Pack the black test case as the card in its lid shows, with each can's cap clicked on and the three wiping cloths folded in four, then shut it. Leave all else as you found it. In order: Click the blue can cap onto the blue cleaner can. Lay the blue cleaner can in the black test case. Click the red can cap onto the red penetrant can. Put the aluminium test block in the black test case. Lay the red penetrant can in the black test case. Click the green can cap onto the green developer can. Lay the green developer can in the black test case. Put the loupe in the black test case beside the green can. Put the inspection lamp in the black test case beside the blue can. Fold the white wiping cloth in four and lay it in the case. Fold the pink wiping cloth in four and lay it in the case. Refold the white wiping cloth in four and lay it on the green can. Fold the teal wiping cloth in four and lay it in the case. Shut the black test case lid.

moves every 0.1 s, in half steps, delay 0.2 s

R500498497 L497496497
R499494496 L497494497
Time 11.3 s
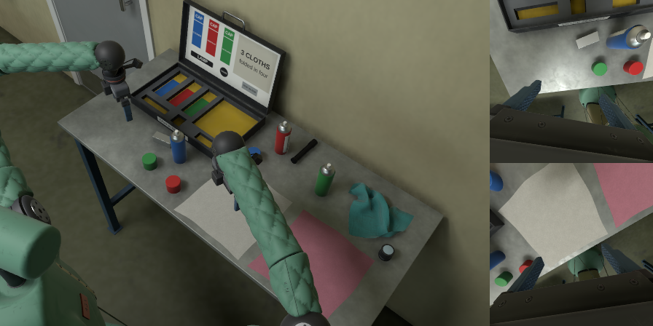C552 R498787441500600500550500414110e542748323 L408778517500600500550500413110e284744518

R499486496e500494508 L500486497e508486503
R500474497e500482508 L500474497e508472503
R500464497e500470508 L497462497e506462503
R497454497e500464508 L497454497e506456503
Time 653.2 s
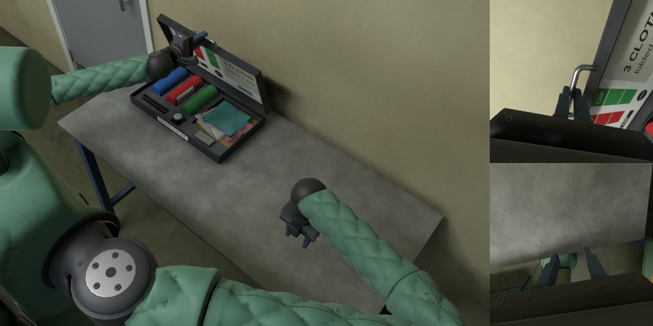C552 R547782401499600500578501437046e589679291 L474746575563504578497600498010e318760498

L474510467
L471514464497502500500
L467518459496502501500
L464524457
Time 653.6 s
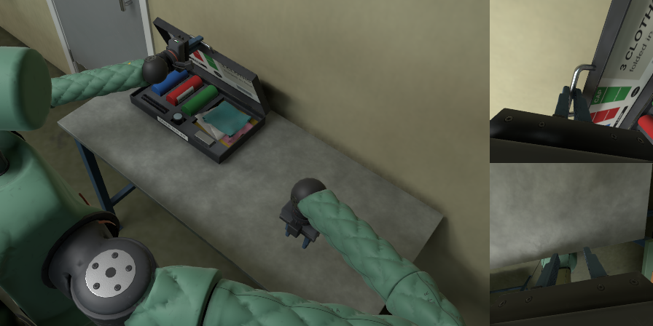C552 R547782401499600500578501437046e589679291 L470748569562504578497600497010e312760495

L463528452496500501500
L462534451494502503500
L462538451494502503500e464494482
L462544451493502504500
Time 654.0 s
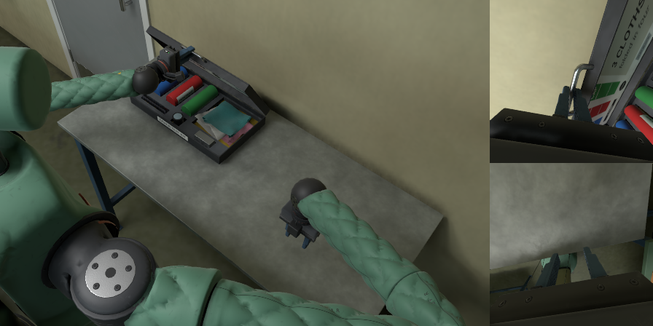C552 R547782401499600500578501437046e589679291 L462754561562507578495600495010e303760490

L465546454491500505500
L467550457489500505500
L469552458490500507500
L469556461488502508500
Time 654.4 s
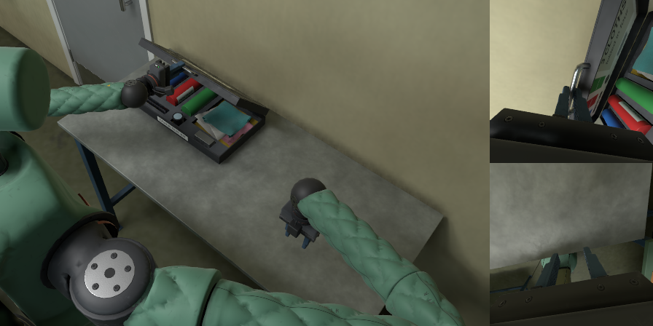C552 R547782401499600500578501437046e589679291 L454763551562513578492599491010e295758485

L470558462488502508500
L474560467488500508500
L477560470488500508500
L481556474488500508500
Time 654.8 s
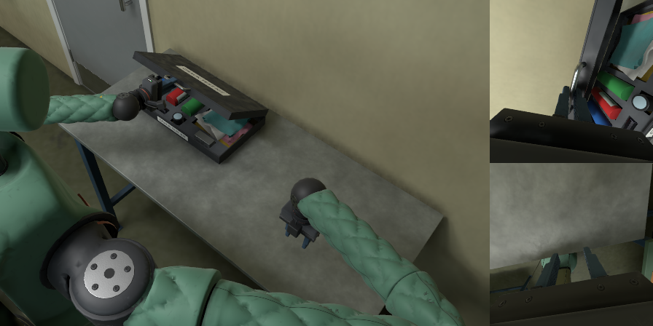C552 R547782401499600500578501437046e589679292 L448775543561521576486598484010e289757482

L482556475490500507500
R499498499 L485552478491502505500
L486552480491502505500e500500500
L488548484491500505500e504502502
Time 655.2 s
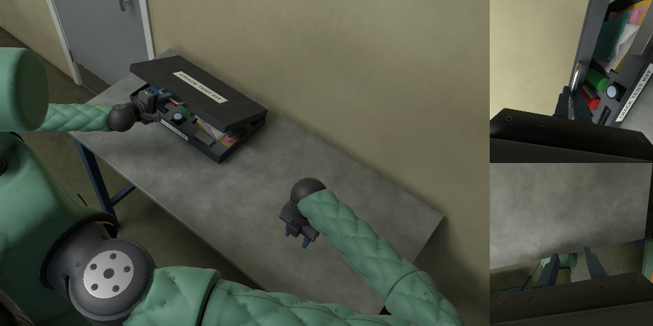C552 R547782401499600500578501437046e589679292 L444787538560530575481595477010e286757479

L490546487493500507500
L492544488494500505500
L493540490493500504500
L495536491
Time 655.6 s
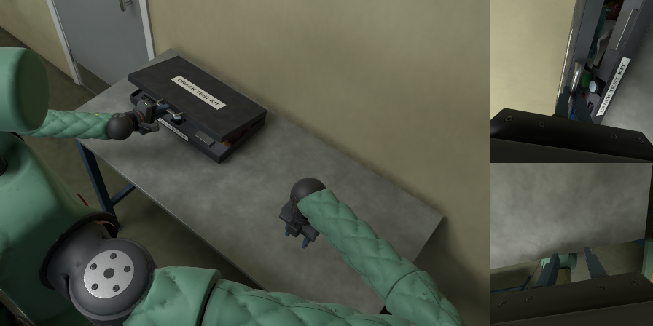C552 R547782401499600500578501437046e589679292 L441798535559536573477593472010e286758478

L496532493496500504500
L496530493
L497526494497500503500
L497522494
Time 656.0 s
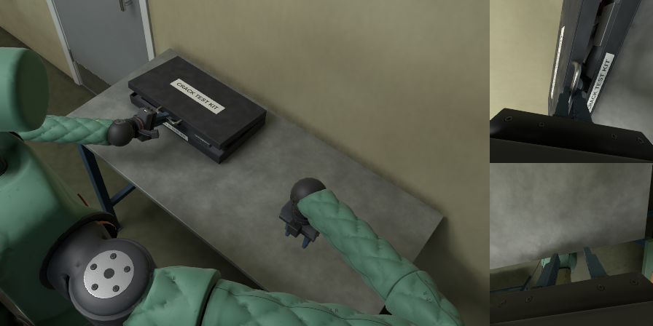C552 R547782401499600500578501437046e589679292 L440806534558540572475592469010e286760476

L499518496
L499516496499502501500
L499514496
L499510496499500501500
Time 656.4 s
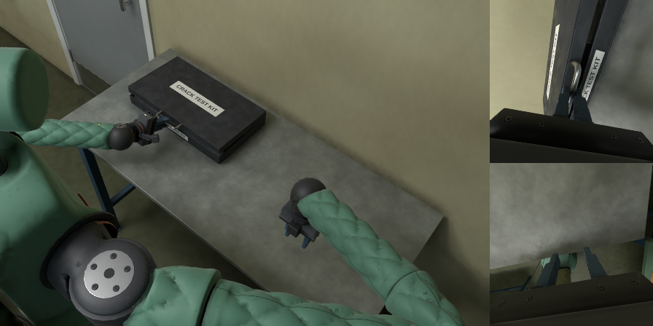C552 R547782401499600500578501437046e589679292 L440811533557541571475591468010e286762475

L500510497
L500510497
L500510497
hold
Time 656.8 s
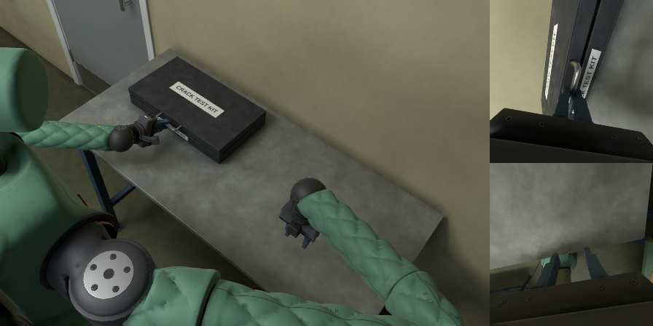C552 R547782401499600500578501437046e589679292 L440813533557541571474591468010e287763474

hold
hold
L500498497
L500502497
L500504497
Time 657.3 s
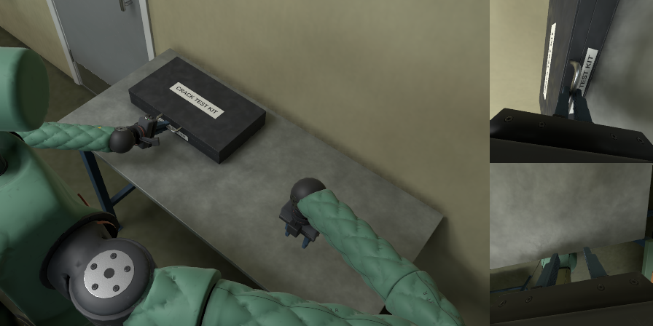C552 R547782401499600500578501437046e589679292 L440814533557542571474591468010e287763474

L500506497
hold
L500508497
hold
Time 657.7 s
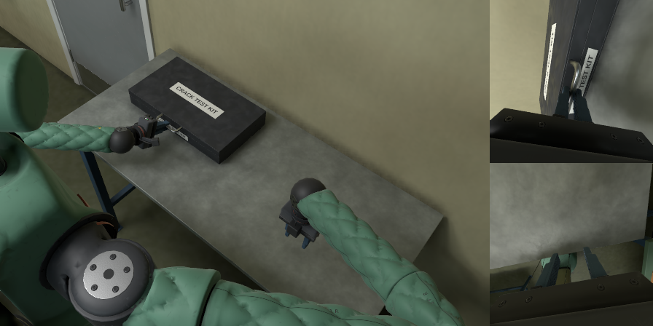C552 R547782401499600500578501437046e589679292 L440814533557541571474591468010e287763474

hold
L500506497497500503526
L500504497
hold
L499494501
L497492500
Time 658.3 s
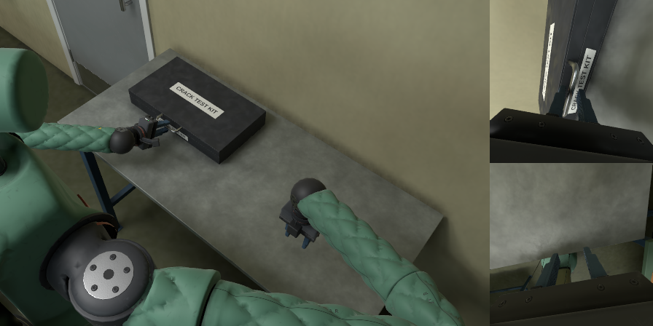C552 R547782401499600500578501437046e589679292 L440815533557542571474591467036e287763474

L496492498
hold
hold
hold
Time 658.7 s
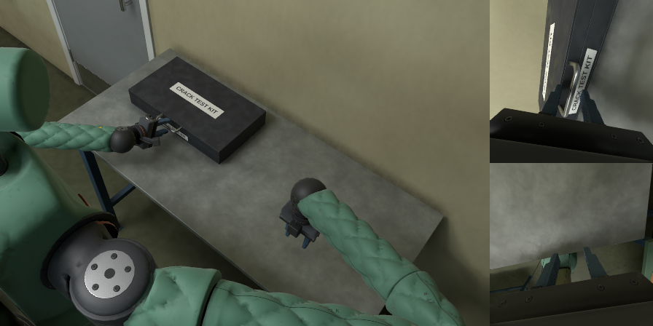C552 R547782401499600500578501437046e589679292 L440814533557543571473591467036e287763474

hold
hold
L493492490
L486488483
L477482472
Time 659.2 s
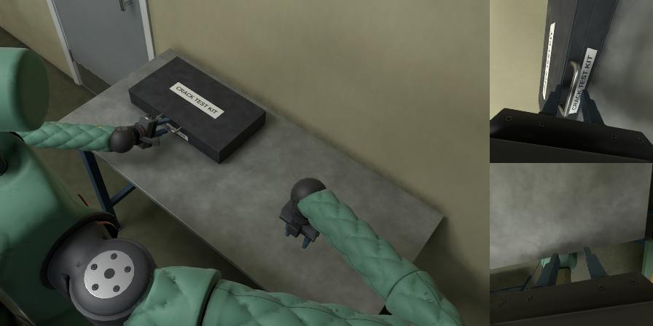C552 R547782401499600500578501437046e589679292 L440814533557543571473590467036e286762474

L471476464
L466468458
L464458457
L466452458
